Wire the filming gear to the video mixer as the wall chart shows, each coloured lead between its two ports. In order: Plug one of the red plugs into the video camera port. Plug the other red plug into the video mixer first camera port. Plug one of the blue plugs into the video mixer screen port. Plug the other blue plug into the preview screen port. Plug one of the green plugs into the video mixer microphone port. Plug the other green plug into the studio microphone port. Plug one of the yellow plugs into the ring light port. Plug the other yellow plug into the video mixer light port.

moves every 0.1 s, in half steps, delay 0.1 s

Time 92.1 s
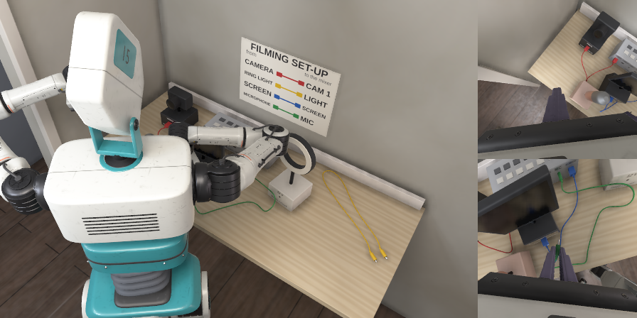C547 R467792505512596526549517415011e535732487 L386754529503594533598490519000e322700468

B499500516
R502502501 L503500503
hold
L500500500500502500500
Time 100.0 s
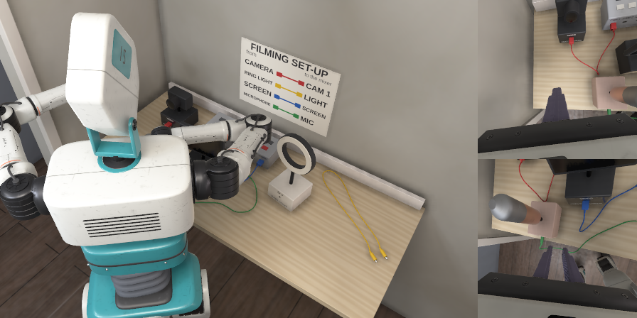C547 R435788496479595524580531448026e522729497 L391774553504594535588513454000e336709475

hold
hold
L500500500 B500500499
B501500494
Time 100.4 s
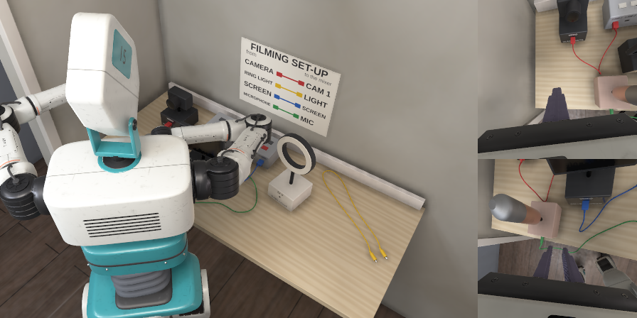C547 R435788496479595524580531448026e522729497 L390773553503593535588514454000e336708475

B503500485
B506500474
B508500464
R502500501 L502502501 B509500455
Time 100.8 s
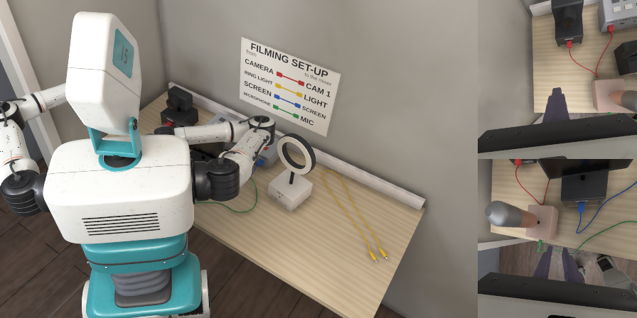C547 R439788497480595525577531444026e526729494 L397773556505593535586514451000e339708481

L502500501 B511499447
L502500501 B513499439
L504500501 B514499433
B515499429
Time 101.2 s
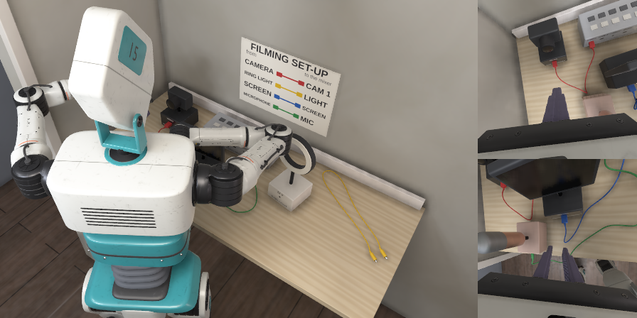C547 R453788501485595528567531433026e539729484 L422773566511594534577514437000e352708501

B515499426
B516499424
B516499423
B516499424
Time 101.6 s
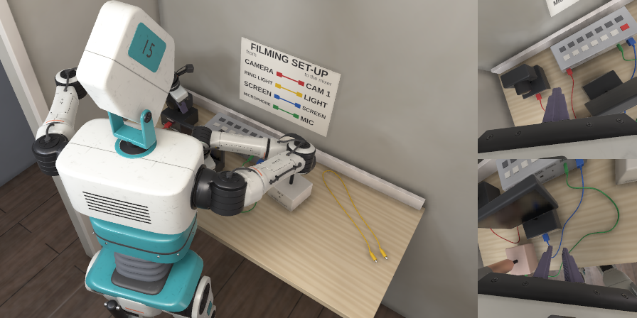C547 R474788501491595531550531419026e554729465 L459773572518594530560514421000e376708525

B515499428
B514499433
B513499438
B511499444
